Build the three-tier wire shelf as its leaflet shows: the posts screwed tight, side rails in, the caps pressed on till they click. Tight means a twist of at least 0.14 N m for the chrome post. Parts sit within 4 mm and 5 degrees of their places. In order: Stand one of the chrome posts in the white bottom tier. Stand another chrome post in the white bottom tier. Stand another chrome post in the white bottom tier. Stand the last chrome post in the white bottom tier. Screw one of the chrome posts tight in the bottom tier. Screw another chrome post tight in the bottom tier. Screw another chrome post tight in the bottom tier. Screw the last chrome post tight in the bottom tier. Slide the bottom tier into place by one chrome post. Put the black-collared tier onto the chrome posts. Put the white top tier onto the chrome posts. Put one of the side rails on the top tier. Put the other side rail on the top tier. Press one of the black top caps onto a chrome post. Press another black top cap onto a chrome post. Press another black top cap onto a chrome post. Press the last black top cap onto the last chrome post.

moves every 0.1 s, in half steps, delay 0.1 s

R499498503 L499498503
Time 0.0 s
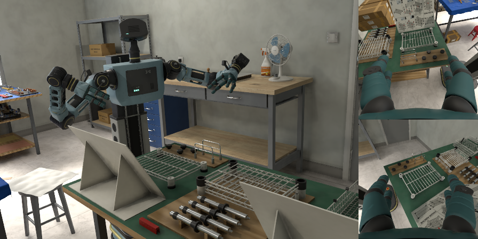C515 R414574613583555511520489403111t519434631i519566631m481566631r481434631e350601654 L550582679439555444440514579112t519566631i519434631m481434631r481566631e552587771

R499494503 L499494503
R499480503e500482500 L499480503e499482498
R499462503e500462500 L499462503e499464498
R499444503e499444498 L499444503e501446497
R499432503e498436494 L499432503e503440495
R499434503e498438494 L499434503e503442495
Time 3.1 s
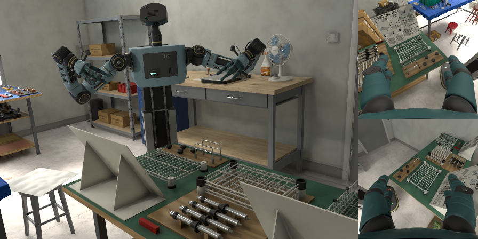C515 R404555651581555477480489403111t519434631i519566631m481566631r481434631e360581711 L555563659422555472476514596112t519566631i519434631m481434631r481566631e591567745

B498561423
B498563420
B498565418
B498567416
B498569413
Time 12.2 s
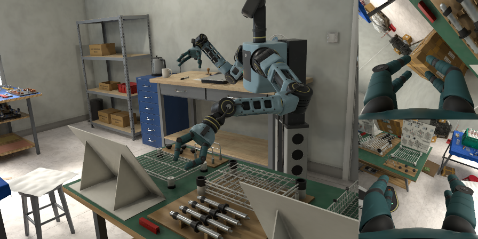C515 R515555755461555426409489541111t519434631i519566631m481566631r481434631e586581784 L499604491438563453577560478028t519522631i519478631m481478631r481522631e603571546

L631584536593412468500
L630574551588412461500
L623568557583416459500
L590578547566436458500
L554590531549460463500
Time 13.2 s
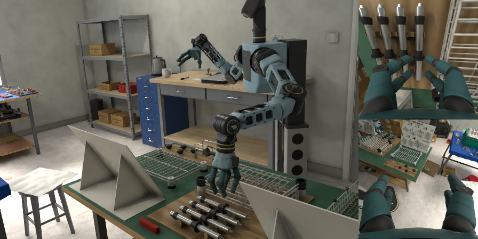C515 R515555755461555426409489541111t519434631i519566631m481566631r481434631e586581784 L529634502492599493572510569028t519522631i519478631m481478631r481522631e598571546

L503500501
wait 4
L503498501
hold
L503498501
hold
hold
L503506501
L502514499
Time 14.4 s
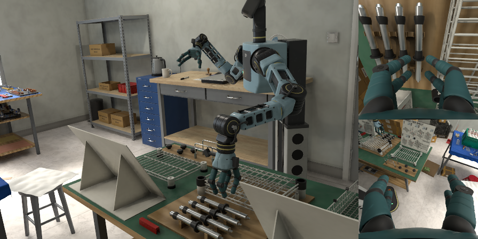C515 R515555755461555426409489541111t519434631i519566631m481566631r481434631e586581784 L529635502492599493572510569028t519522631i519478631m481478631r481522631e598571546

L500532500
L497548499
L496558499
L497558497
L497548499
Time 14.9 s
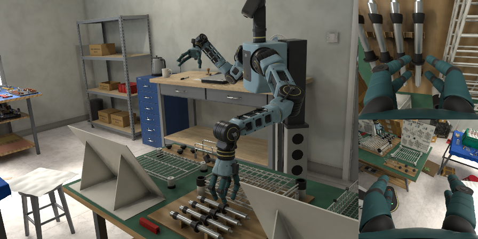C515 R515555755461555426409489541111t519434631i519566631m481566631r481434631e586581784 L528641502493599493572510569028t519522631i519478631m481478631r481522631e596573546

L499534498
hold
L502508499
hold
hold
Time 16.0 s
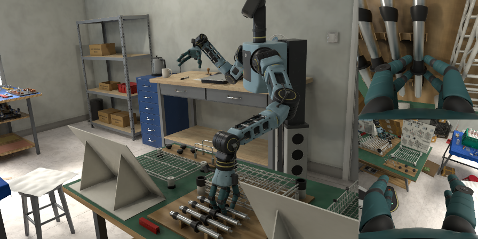C515 R515555755461555426409489541111t519434631i519566631m481566631r481434631e586581784 L528649501492599493572510569020t519517631i519481631m481481631r481519631e593576548

Lt500492496i500512495m500512495r500488495
Lt500486494i500520491m500519491r500481491
Lt500486494i500521490m500520491r500480491
L503486501t500483493i500525488m500524489r500477489
L501470502i500526487m500524488r500476488
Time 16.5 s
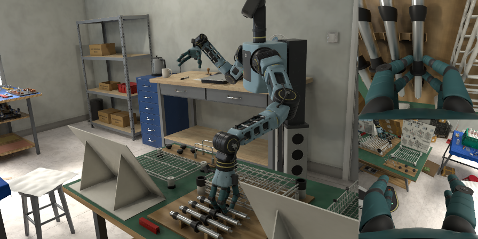C515 R515555755461555426409489541111t519434631i519566631m481566631r481434631e586581784 L528649501492599493572510569014t519514630i519484630m481485630r481514630e593576548

L499442503
L494418506501500504500i500525487r500477488
L472402526508496512500
L446396549514492525500t500485493i500524488m500523489r500478489
L418400572522488535500
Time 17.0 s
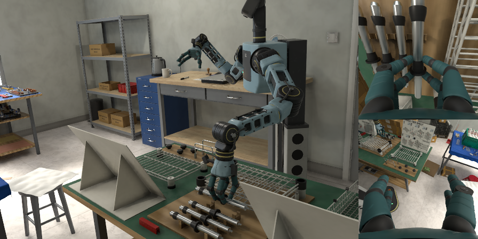C515 R515555755461555426409489541111t519434631i519566631m481566631r481434631e586581784 L526639502490599493571511569014t519514630i519484630m481485630r481514630e596573546

L398408589527486544500
L386414597528484550500e491524511
L381416601532484553500
L380418603532484553500
L381420607532482555500
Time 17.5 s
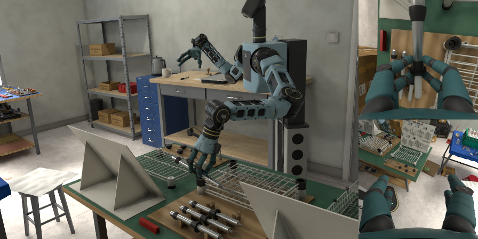C515 R515555755461555426409489541111t519434631i519566631m481566631r481434631e586581784 L506621518464593506560518578014t519514630i519484630m481485630r481514630e596575547

L380426612532482555500
L382432617530482555500
L383444626530484554500
L385452633530484554500
L389464640529484552500
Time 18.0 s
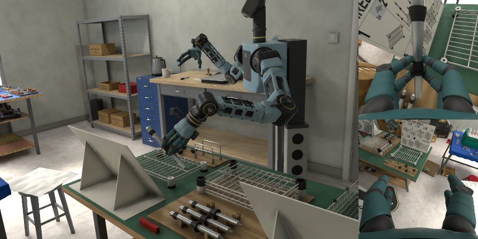C515 R515555755461555426409489541111t519434631i519566631m481566631r481434631e586581784 L484608537435575516545520587014t519514630i519484630m481485630r481514630e590584553

L394476647529484552500
L399490652528486548500
L403502657527486546500i500525487m500524488
L409512661525488545500
L414520664524488543500
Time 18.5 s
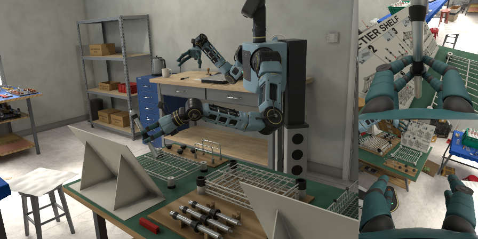C515 R515555755461555426409489541111t519434631i519566631m481566631r481434631e586581784 L460603567412544519528515595014t519514630i519484630m481485630r481514630e582598567

L416526665522488541500
L419528666522488541500
L419532668521488540500
L424536663520488538500
L439550633516490531500
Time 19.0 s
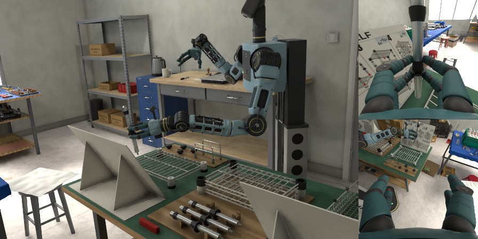C515 R515555756461555426409489541111t519434631i519566631m481566631r481434631e586581784 L442608598402516515516506598014t519514630i519484630m481485630r481514630e572608592

L458560593511492522500
L480558550506496513500
L494546521
hold
L502512499
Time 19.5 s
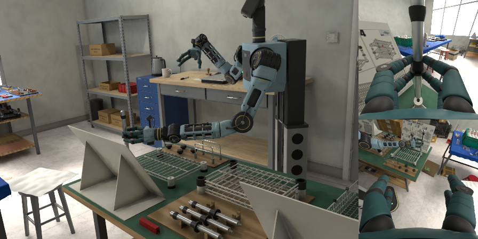C515 R515555756461555426409489541111t519434631i519566631m481566631r481434631e586581784 L434618617401500511511500599014t519514630i519484630m481485630r481514630e564606600

hold
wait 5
L503498497
hold
hold
hold
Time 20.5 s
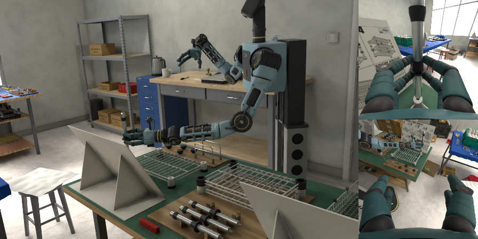C515 R515555756461555426409489541111t519434631i519566631m481566631r481434631e586581784 L434619617401500511511500599014t519514630i519484630m481485630r481514630e563605599

hold
L499502498
L496506499498500501500
L494508500
L494508500
L497510499497500499500
L499510498
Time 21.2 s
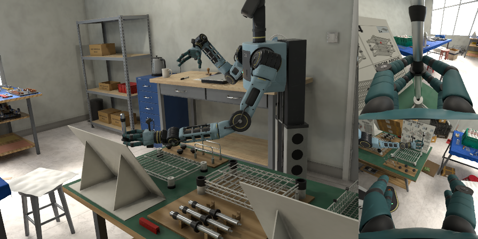C515 R515555756461555426409489541111t519434631i519566631m481566631r481434631e586581784 L432621617401500511511501599014t519514630i519484630m481485630r481514630e561604599

L501512497
L501512497
L502512499
L502512499
L502510499
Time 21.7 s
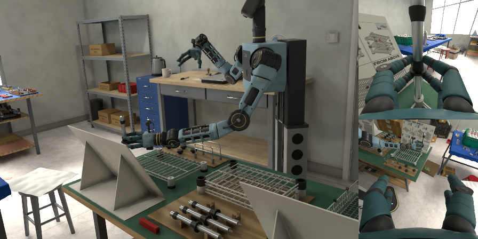C515 R515555756461555426409489541111t519434631i519566631m481566631r481434631e586581784 L432623617401500511511502599014t519514630i519484630m481485630r481514630e560603598

L503510497
L504508499
L503508497t500486494i500526486
L501498497
hold
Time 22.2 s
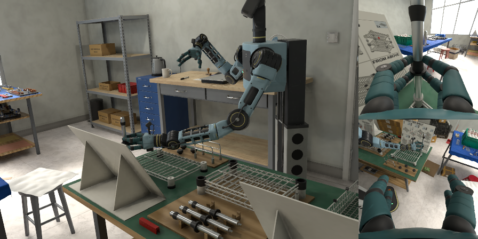C515 R515555756460555426409489541111t519434631i519566631m481566631r481434631e586581784 L432625617401500511511502599014t519514630i519484630m481485630r481514630e559603598

hold
hold
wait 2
Lt500486495i500525488m500523489
L502498499501504502500t500493498i500512495m500511496r500489496
L503500497500508500500t500501500i500499500m500499500r500501500
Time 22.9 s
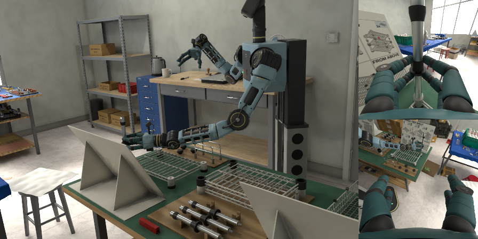C515 R515555756461555426409489541111t519434631i519566631m481566631r481434631e586581784 L432625617401500511511502599014t519514630i519485630m481485630r481514630e559603598

L503500497500508500500t500502500i500498500m500498500r500503500
L501500497500506500500t500504500i500496500m500496500r500504500
hold
L504498499
L518498496t500502500m500498500r500502500
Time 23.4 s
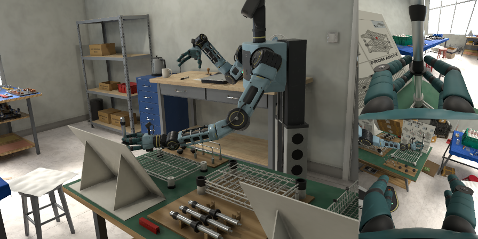C515 R515555756461555426409489541111t519434631i519566631m481566631r481434631e586581784 L432625617401500515515502599022t519518630i519480630m481481630r481518630e558602595

L535496491t500502500i500499500m500498500r500502500
L566494483499500498500t500503501i500499501r500503501
L592488466496500495500i500498501m500498501
L605476429484500484500
L608464390473502475500
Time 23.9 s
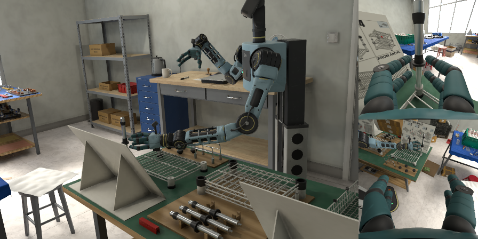C515 R515555756461555426409489540111t519434631i519566631m481566631r481434631e586581784 L442624614401503516516502599027t519522631i519479631m481479631r481521631e568606593

L602452358462502466500
L596450341458502461500e583488425
L595450336455500458500e568470403
L595454336454500456500e560450384
L599462336454500456500e557436381
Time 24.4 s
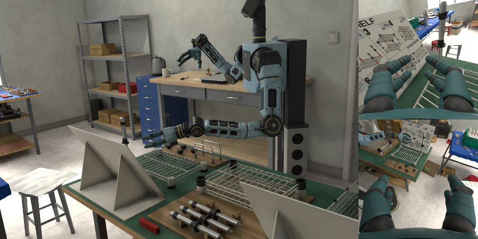C515 R515555756461555426409489540111t519434631i519566631m481566631r481434631e586581784 L462616587405530513520522595028t519522631i519478631m481478631r481522631e589608583

L602470339456500453500
L605484343456502455500
L606496347456502455500
L609512348456502455500
L612522351457500457500
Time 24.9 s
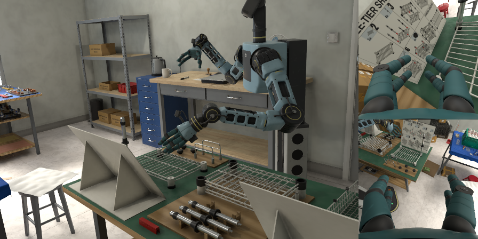C515 R515555755461555426409489541111t519434631i519566631m481566631r481434631e586581784 L482613555419559500531542585028t519522631i519478631m481478631r481522631e601594562

L615534354459500456500
L617544360459500458500
L618552362461500458500
L618558364461500458500
L620560363462500460500e537466492
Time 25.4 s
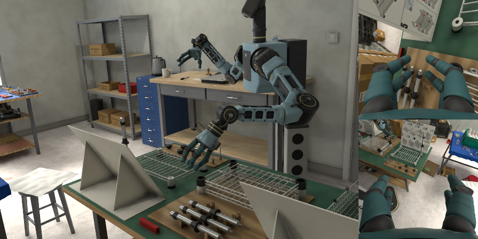C515 R515555755461555426409489541111t519434631i519566631m481566631r481434631e586581784 L505622527438576482545553572028t519522631i519478631m481478631r481522631e613584556

L617564366462500460500e531468492
L597570375466498465500e513474489
L570576390472498471500
L535568420481498481500
L513554448
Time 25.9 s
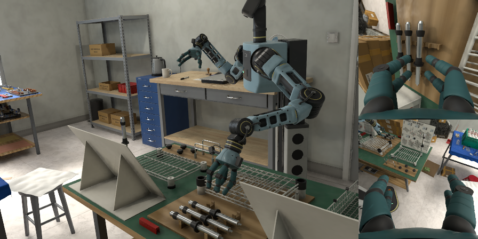C515 R515555755460555426409489541111t519434631i519566631m481566631r481434631e586581784 L524635503457583465558556559028t519522631i519478631m481478631r481522631e617578554

L500532473
hold
L501504496498500501500
L502500499
hold
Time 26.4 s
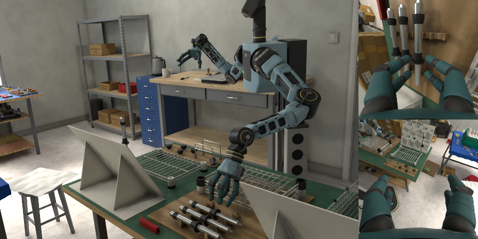C515 R515555755461555426409489541111t519434631i519566631m481566631r481434631e586581784 L525641498459583462560556558028t519522631i519478631m481478631r481522631e614578553

hold
hold
hold
L501500504
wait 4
L497506497
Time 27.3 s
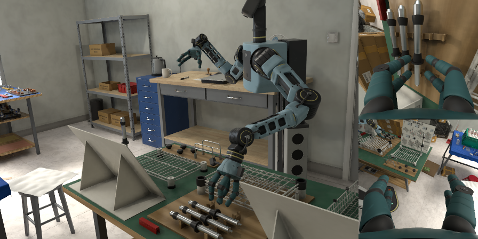C515 R515555755461555426409489541111t519434631i519566631m481566631r481434631e586581784 L524641498459583462560556557028t519522631i519478631m481478631r481522631e614579553

L492516494
L484532488
L480542483
L482542483
L485532486
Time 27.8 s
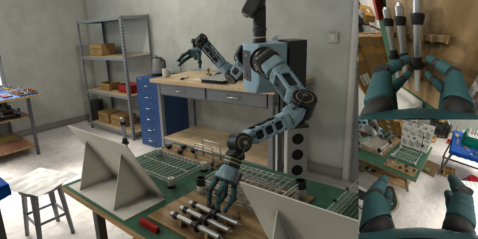C515 R515555755461555426409489541111t519434631i519566631m481566631r481434631e586581784 L522646496459583462560556557028t519522631i519478631m481478631r481522631e610580552

hold
L497506497
hold
hold
hold
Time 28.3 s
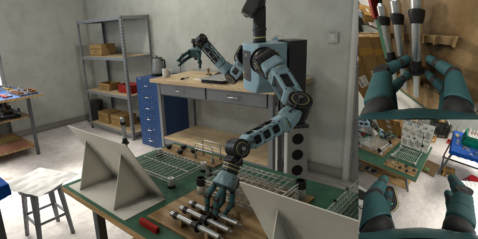C515 R515555755461555426409489541111t519434631i519566631m481566631r481434631e586581784 L520649495459583462560556557028t519522631i519478631m481478631r481522631e606581552

L499502498t500494500i500506500m500506500r500495500
L499504498
L499504498r500495500
Li500501500
Lt500496498i500508497m500508497r500494498
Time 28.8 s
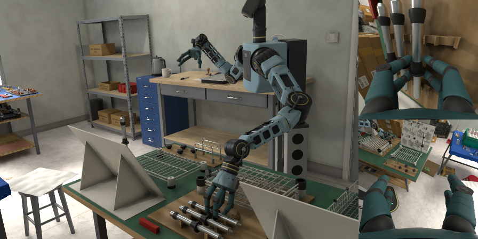C515 R515555755461555426409489541111t519434631i519566631m481566631r481434631e586581784 L520650494459583461560556557019t519516631i519482632m481481632r481517631e605581552

Lt500491496i500516494m500516494r500487495
Lt500488495i500521491m500521491r500482492
L503500501
L503488501t500489495i500520491m500520491r500483492
L503472501
L501440504
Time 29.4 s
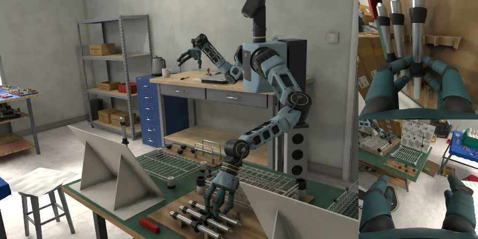C515 R515555755461555426409489541111t519434631i519566631m481566631r481434631e586581784 L520650494459583462560556557014t519514630i519484631m481484631r481514630e605581552

L496412514505502503500t500490497i500517493m500517493r500485494
L479402545517506507500t500491496i500516493m500516493r500487494
L458404580531512513500t500489496i500519492m500519492r500484493e512478490
L438416614546518519500t500488495i500520491m500521491r500482492
L426426637553522523500t500487495i500521490m500521490r500481491
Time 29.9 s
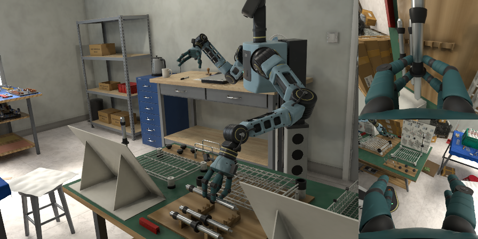C515 R515555755461555426409489541111t519434631i519566631m481566631r481434631e586581784 L517636500456584468559554560014t519514630i519484630m481485631r481514630e609577550

L419434649558524525500
L419436654561524527500
L419438656561526527500
L422442657560526525500e462522506
L424446663558524525500e459526511
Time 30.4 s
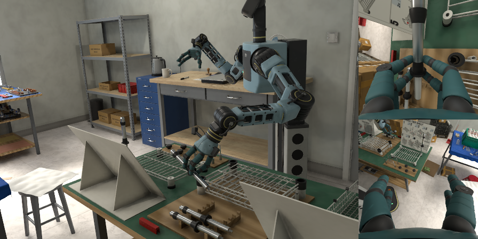C515 R515555755461555426409489541111t519434631i519566631m481566631r481434631e586581784 L501623528441580507561539569013t519514630i519485630m481485630r481514630e606579551

L429452665558524525500e459532515
L434458670556522524500
L439464672553522523500t500488495i500520491m500520491r500482491
L445472677551520522500
L450478680549520522500
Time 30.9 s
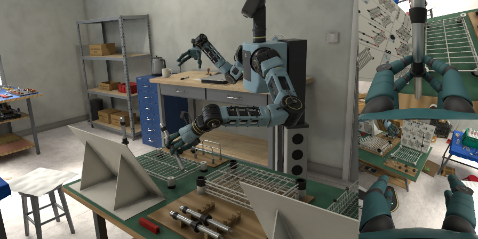C515 R515555755461555426409489541111t519434631i519566631m481566631r481434631e586581784 L487614561434561544567523571013t519514630i519485630m481485630r481514630e598585554

L456484684547518521500
L461490687544518520500
L465494687541516518500
L470498688539516517500
L470500688537514518500
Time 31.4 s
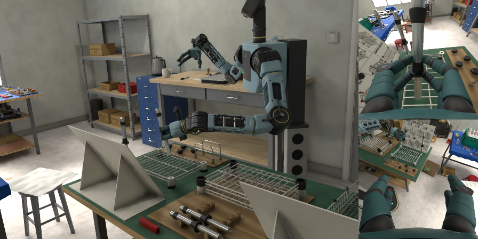C515 R515555755461555426409489541111t519434631i519566631m481566631r481434631e586581784 L477611597434535566573511567013t519514630i519485630m481485630r481514630e590597565

L472500689537514518500
L472502689537514518500
L472506683536514516500
L477526652529512512500
L484544614522508510500
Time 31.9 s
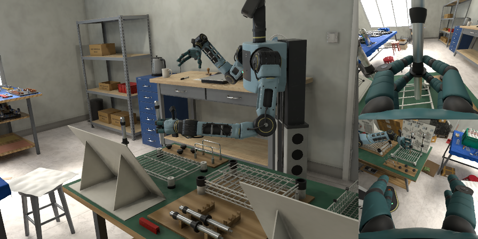C515 R515555756461555426409489541111t519434631i519566631m481566631r481434631e586581784 L471612634439510578579503561013t519514630i519485630m481485630r481514630e581608585

L492550568
L498542532508502504500
L502526512
hold
hold
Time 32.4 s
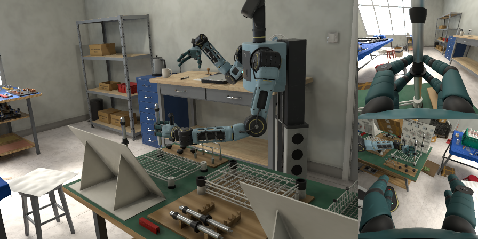C515 R515555756461555426409489541111t519434631i519566631m481566631r481434631e586581784 L469619649442499581581500558013t519514630i519485630m481485630r481514630e577610598

hold
hold
L501498497
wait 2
L503498495
L502498493
hold
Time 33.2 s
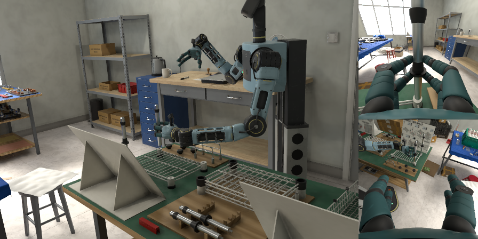C515 R515555756461555426409489541111t519434631i519566631m481566631r481434631e586581784 L469620649442499581581500558013t519514630i519485630m481485630r481514630e577610599

hold
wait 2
L500500500
L497500505
L496502508
L495502510
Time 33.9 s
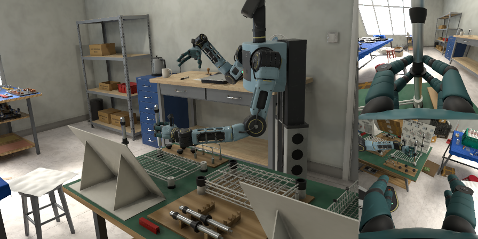C515 R515555756461555426409489541111t519434631i519566631m481566631r481434631e586581784 L469620649442499581581500558013t519514630i519485630m481485630r481514630e577610598

L494504508
L497506505
L500510500
L501512497
L501512497
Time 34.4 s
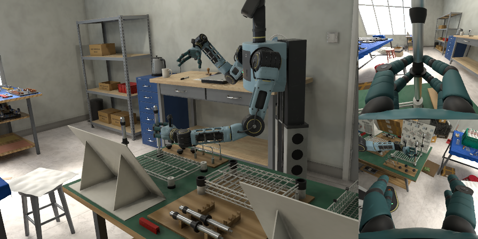C515 R515555756461555426409489541111t519434631i519566631m481566631r481434631e586581784 L467622650442499581581500558013t519514630i519485630m481485630r481514630e575610600

L501512497
L502510499
L502510499
L502510499
L501508497
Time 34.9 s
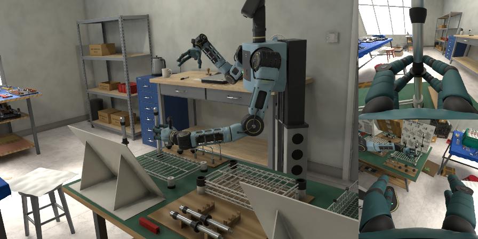C515 R515555756461555426409489541111t519434631i519566631m481566631r481434631e586581784 L467624651442499581581500558013t519514630i519485630m481485630r481514630e575610601

L501508497
L501498497
hold
hold
hold
